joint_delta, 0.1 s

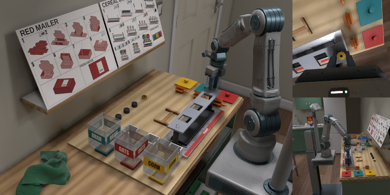R joints 38 12 -1 121 0 47 -24, 370 -247 161, 0 0 -100, -25 -97 0, 29. Torso joints 481. Base. Camera -116 1111 967, 46 -71 -54, -82 -57 4

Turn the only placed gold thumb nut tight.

R461497456505517499785492 B500500500
